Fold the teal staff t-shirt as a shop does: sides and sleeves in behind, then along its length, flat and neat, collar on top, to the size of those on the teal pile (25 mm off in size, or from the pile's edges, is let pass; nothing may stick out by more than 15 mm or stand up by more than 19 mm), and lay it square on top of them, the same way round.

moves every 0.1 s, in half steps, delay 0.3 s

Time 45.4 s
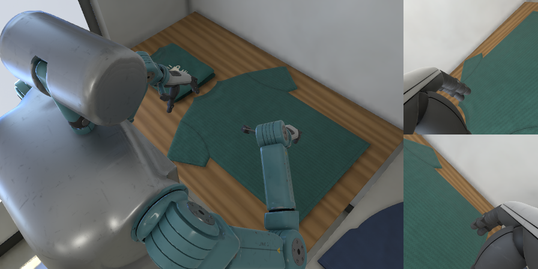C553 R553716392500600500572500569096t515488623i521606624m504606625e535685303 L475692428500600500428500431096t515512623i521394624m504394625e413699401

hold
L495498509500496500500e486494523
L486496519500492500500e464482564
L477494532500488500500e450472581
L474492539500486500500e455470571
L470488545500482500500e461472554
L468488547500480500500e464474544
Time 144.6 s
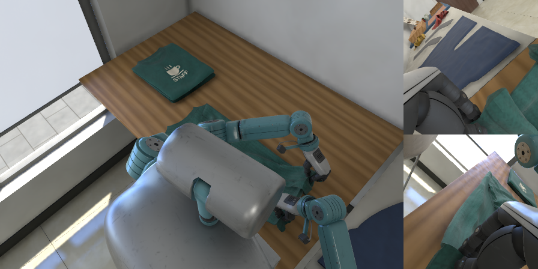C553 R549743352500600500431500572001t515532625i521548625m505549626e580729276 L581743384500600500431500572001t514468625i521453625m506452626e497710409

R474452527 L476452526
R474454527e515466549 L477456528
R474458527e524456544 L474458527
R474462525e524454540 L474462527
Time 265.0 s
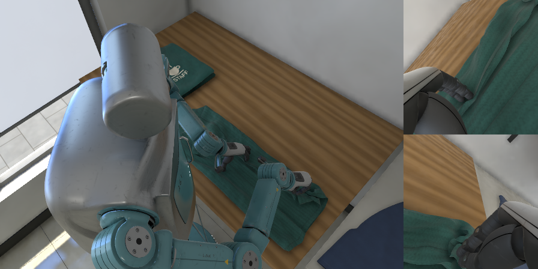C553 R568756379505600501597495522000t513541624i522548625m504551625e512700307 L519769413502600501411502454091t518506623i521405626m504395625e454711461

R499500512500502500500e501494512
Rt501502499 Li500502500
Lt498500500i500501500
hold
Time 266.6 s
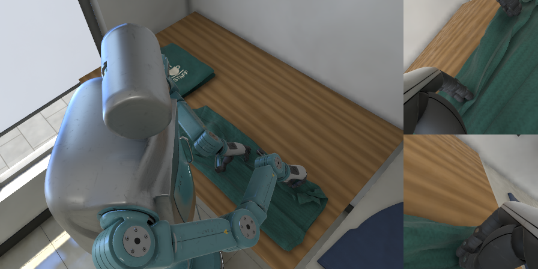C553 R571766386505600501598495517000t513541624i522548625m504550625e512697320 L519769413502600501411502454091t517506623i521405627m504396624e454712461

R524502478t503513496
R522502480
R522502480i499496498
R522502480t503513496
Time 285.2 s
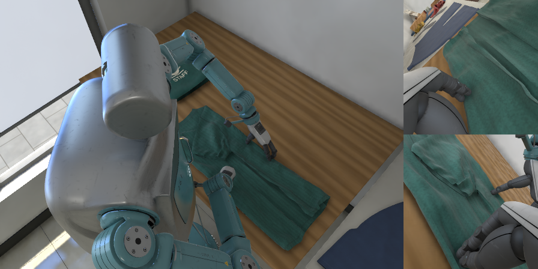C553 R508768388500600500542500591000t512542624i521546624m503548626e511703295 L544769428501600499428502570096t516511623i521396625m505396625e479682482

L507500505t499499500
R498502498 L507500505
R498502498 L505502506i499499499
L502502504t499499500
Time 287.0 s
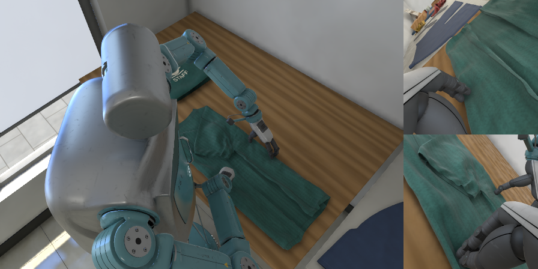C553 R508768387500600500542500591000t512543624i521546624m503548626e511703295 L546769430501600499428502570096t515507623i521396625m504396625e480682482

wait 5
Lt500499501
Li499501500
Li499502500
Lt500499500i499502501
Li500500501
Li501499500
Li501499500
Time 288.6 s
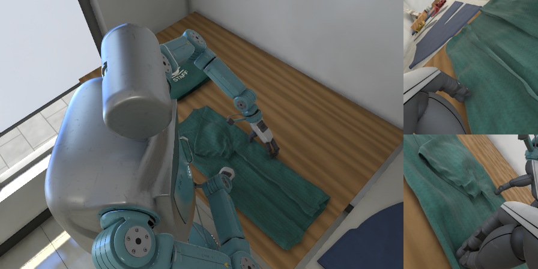C553 R508768387500600500542500591000t512543624i521546624m503548626e511703295 L546769430501600499428502570095t515507623i521397625m504396625e480682482

Li500498499
hold
Li501496498
Li501495498
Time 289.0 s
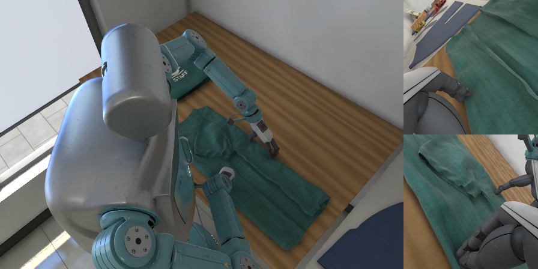C553 R508768387500600500542500591000t512543624i521546624m503548626e511703295 L546769430501600499428502570095t516506623i521398625m504396625e480682482

Lt501499500
Li500494498
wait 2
Li500498499
Lt500499501i500502501
Li500503501
Lt500499500
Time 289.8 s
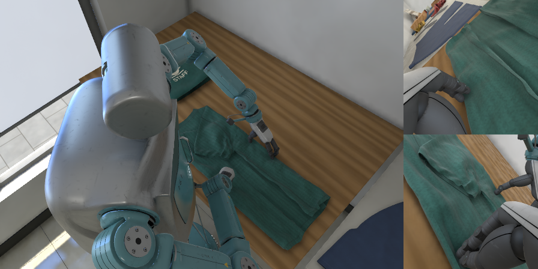C553 R508768387500600500542500591000t512543624i521546624m503548626e511703295 L546769430501600499428502570096t516506623i521394624m504396625e480682482

Lt500499500
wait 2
R500494500 L500494498
R500488500 L500488498
R502484500 L502482498
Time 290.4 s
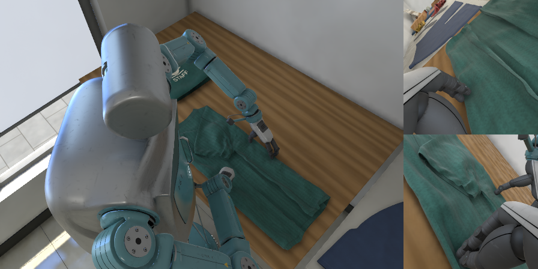C553 R508768387500600500542500591000t512543624i521546624m503548626e511703295 L546769430501600499428502570096t516507623i521395625m504396625e480682482

R502484500 L502482498t499503500
R502488502 Lt499504500
hold
Lt500502500
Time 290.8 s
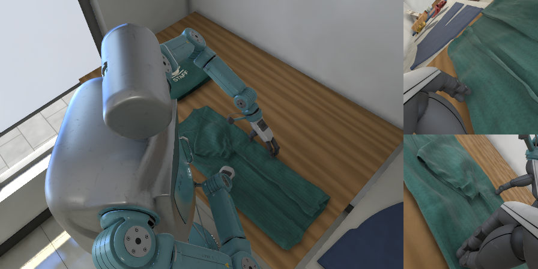C553 R508766387500600500542500591000t512543624i521546624m503548626e512702294 L546766429501600499428502570096t516506624i521396625m504396625e479680483

hold
hold
R511488491500508500500e505492493 L507488489t500495501i500504501m500502500
R523478484500516500500t504507497i500500499m501500498 L514478481500498500500t500489501i500510501m500508500
R530472479500520500500t503492500i500514502m500511500 L520472474t500485501i500514501m500513501
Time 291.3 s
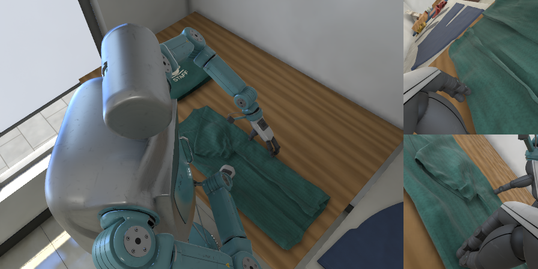C553 R508765387500600500543500590000t512543624i521546624m503548626e512702294 L546765429501600499428502570096t515510623i521396625m504396625e479680483

R532474477500520500500t503479501i501525502m500521500 L519476472500498500500t500488500i500511500m500513500
R537482472500522500500t503477501i501524501m500522500 L523484472500496500500t500489500i500510500m500512500
R541492468500524500500i500518499 L527494469t500489500i500510500m500512500
R543496464500526500500m501508499 L529498467t500487500i500511500m500512500
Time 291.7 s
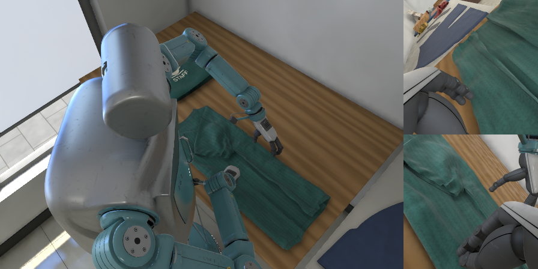C553 R514759382500600500555500584015t515532625i522562626m503562626e513700291 L550760424501600499427502569071t515495625i521410626m504409625e481681482

R545496464500528500500 L531498467500498500500i500510500m500511500
R545496464500528500500e500496478 L531498467t500498500i500501500m500501500
R545498464500528500500m500501500 L531500465500498498500t501489498i500507499m500504499
R547496463500526500500 L529500467500498498500t500498500i500503500m500502500
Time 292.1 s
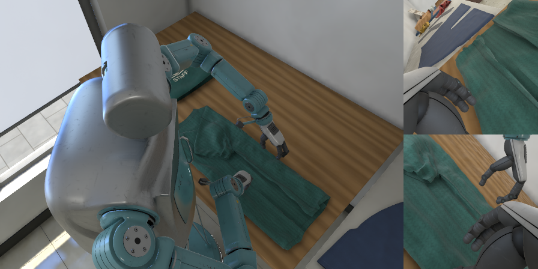C553 R523758375499600500570500572039t515520625i521574625m504574625e512701285 L556760417501600499426502567045t515483625i521422626m504423625e486685478

R545496464498526500500 L529498467t500493499i500508499m500505499
R545496464498528500500 L529498467500498500500t499503500i500501500m500501500
R543498464500528498500 L531498467500496500500i500499500
R537500470500528498500 L531498467
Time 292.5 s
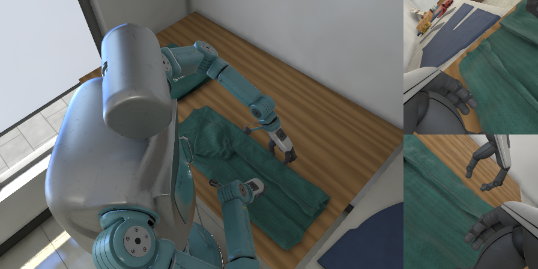C553 R532758368499600500581500559040t515519625i521574625m504574625e512700281 L562759411502600499425502567038t516478624i521426625m504425625e491689472

R528502475500528498500 L529500467
R522502480500528500500e496502502 L529500465500498498500
R522502480500528500500e498502502 L529500467
R522500480500530498500e496504504 L531498467500498500500
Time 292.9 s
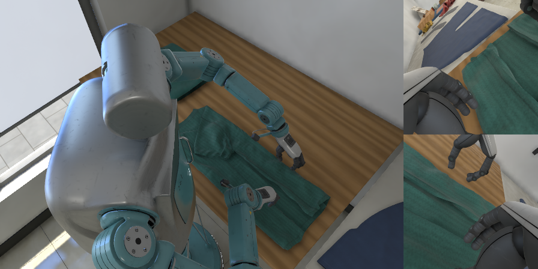C553 R539757362500600500591500541040t515519625i521574625m504574625e510701279 L568759404502600499424502565040t515480624i521426625m504425625e497692466

R522502478500530498500 L531500467498498500500
R522502478500528498500 L531498465
R522502478500528500500 L529498467500498498500
R522502480500530500500 L529498467500496500500
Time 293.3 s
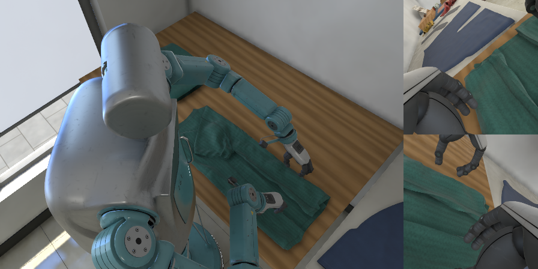C553 R544758358500600500598500521040t515519625i521574625m504574625e510701279 L574759397502600498423503564040t515481624i521426625m504425625e502694459

R522502480500530498500 L529498467500496500500
R522502480498528498500 L531500467
R522502478498528500500 L529500467500498498500
R522502478500528500500 L522502474
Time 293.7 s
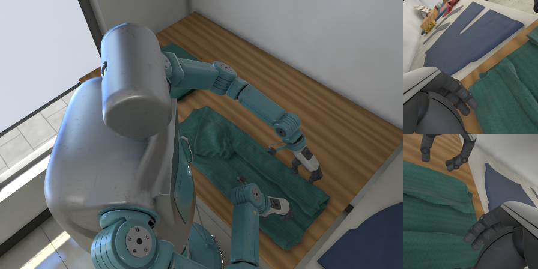C553 R548758353501600500600499500040t515519625i521574625m504574625e508703281 L580759390502600498422503562040t515481624i521426625m504425625e507695452

R520502480500528498500 L514504483
R517504484500528498500e503502514 L511506487
R513506487500526498500 L511506489500498500500
R511508489498524498500 L511506487
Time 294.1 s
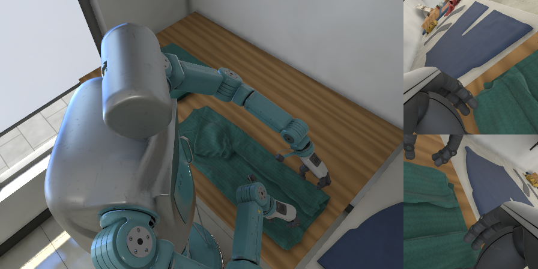C553 R553759349501600500598499480040t515519625i521574625m504574625e508704283 L585759385503600498421504562040t515481624i521426625m504425625e511695445

R509510489498524498500 L511504489
R509510489500524498500 L511504487
R509510489500522498500 L511508489500498500500
R507512493500518498500 L509512489
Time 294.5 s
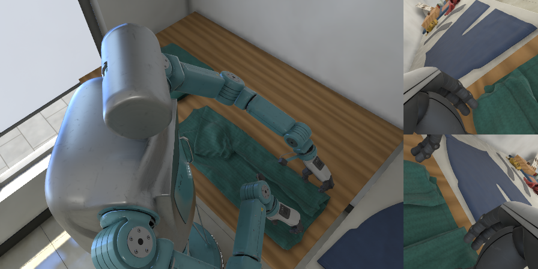C553 R555760346502600498593497463040t515519625i521574625m504574625e508705287 L587760382503600498421503561040t515481624i521426625m504425625e512696442

R504514496500512500500 L505514493
R502514498500508500500 L504514498
R502512500500506500500 L502514498
L502510498
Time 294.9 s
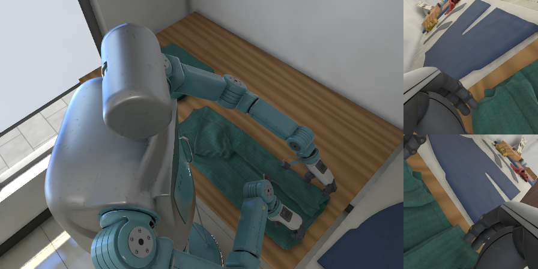C553 R557763344503600498587497451040t515519625i521574625m504574625e507707290 L589762380503600498420503560040t515481624i521426625m504425625e514696438

R500502500
hold
hold
R500504498500498500500 L495502494
